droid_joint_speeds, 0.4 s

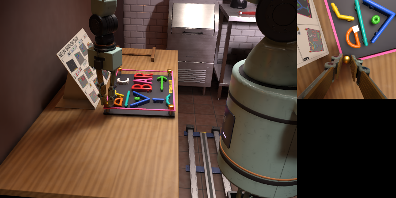R joints 30 56 119 5 5 76, 593 -324 69, 0 1 -100, -93 36 0, 25. Torso joints 319. Base. Camera 329 779 694, 6 -87 -48, -100 -8 2

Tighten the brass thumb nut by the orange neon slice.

[0.00, 0.00, 0.01, -0.12, -0.02, 1.65, 0.92, 0.000, 0.000, 0.000, 0.000]
